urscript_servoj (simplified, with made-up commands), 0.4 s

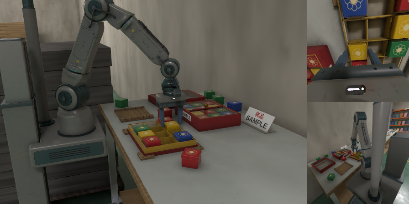R joints 36 19 7 119 -3 43 -118, 424 -211 52, 0 1 -100, -100 0 0, 63. Torso joints 409. Base. Camera 21 -1240 453, 29 92 -27, 95 -31 -3
servoj([0.6260, 0.3255, 0.1139, 2.0729, -0.0467, 0.7489, -2.0531])
rq_move(108)
set_torso([0.409])
set_base([0.000, 0.000, 0.0000])

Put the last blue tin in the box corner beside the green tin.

servoj([0.5819, 0.3155, 0.1191, 1.9548, -0.0091, 0.8943, -1.9269])
rq_move(92)
set_base([0.000, 0.000, -0.0001])
